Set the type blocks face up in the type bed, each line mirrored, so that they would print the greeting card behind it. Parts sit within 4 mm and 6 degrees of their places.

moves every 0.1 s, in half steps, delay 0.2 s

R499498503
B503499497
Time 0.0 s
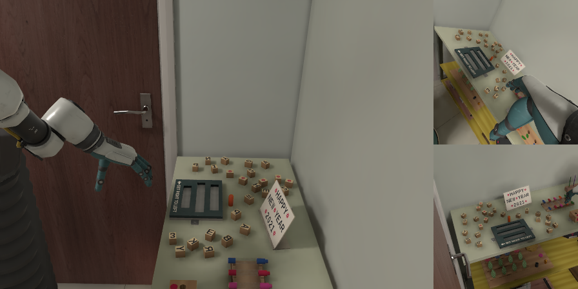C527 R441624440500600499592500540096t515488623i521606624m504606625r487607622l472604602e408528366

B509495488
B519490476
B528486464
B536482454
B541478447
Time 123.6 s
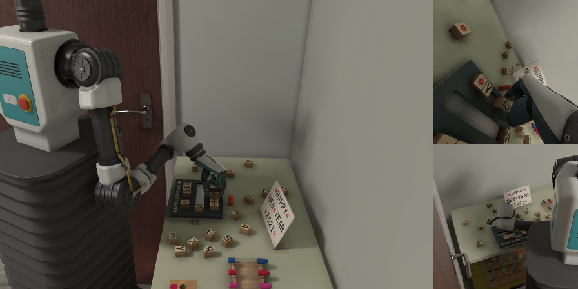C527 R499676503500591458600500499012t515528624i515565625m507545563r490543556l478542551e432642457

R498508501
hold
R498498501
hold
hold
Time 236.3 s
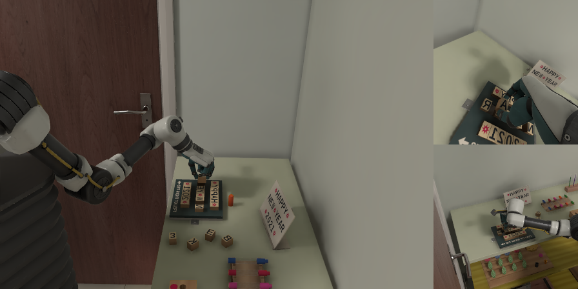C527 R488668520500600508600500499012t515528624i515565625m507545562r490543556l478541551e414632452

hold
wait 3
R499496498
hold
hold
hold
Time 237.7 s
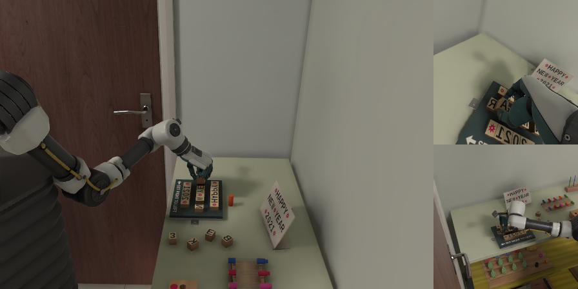C527 R488670520500598517600501499012t515528624i515565625m507545562r490543556l478541551e414634448

R497502499
R499500496500500500500
R499500496496500500500
R497502499487500500500
R498504505483500500500
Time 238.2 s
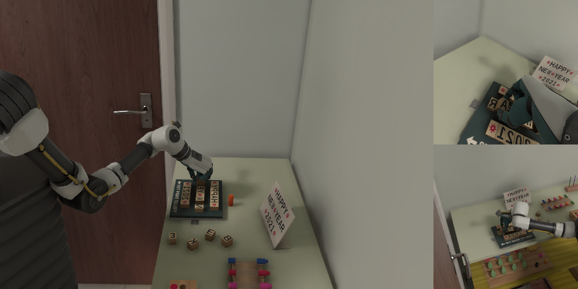C527 R488671520500597522600500499012t515528624i515565625m507545562r490543556l478541551e413635446

R496504508478500499500
R496506506483500500500
R497506503
R498508501
R497506499
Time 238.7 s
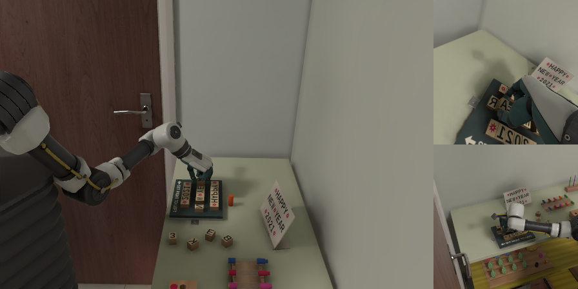C527 R488673520500600509600501499012t515528624i515565625m507545562r490543556l478541551e414632452

R497506499
R497506499
R497506499
R497506499
R497506499
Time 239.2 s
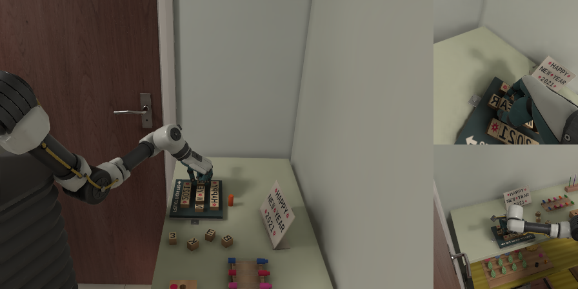C527 R488676520500600509600501499012t515528624i515565625m507545562r490543556l478541551e414632452

hold
hold
R497498499
hold
hold
hold
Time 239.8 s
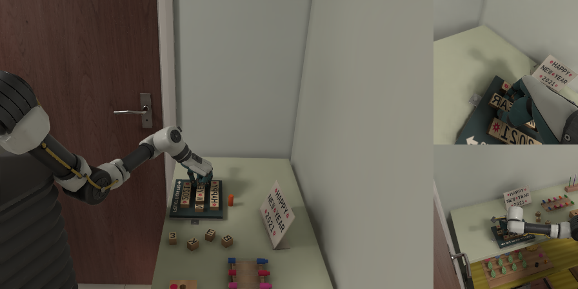C527 R488677520500600509600500499012t515528624i515565625m507545562r490543556l478541551e414632451

Rt501511498i501490498
Rt500504499i500497499
Rt500499500i500501500
Rt500496500i500503500
hold
hold
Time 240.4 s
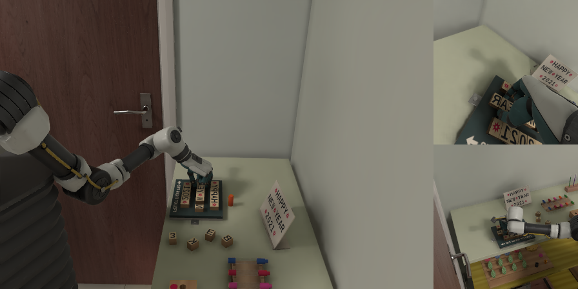C527 R488678520500600509600500499014t515527624i515567625m507545562r490543556l478541551e414632451

Ri500502500m500499503r500499502l500499501
Rt500499500m500499506r501496504l501497503
R498494501i500502500m499500507r500499505l501498505
R498488501t500499500m499500506r500499503
R497478499t500499500m500500502r500501505
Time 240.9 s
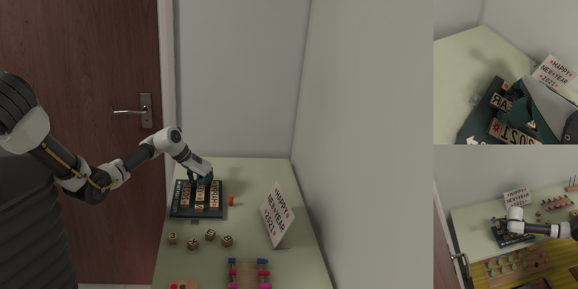C527 R488677520500600509600500499018t515524624i515570625m507544567r490541558l478539553e414632451

R497462493497496499500m500500502l500501503
R500452483496490500500m500500502
R505458456489476498500r500500502l500500502
R510472428482460498500m500500502l500500501
R511488404474448495500m500500502r500499501
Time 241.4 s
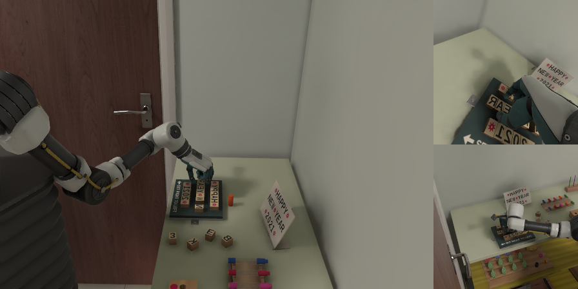C527 R488671518500600507600500503020t515523624i515571625m506544571r490541564l478540558e415633449

R512494395474442493500r500499501l500500501
R511498391472440489500m500500502
R509498392474440488500
R509498392477440485500
R508498390479440482500
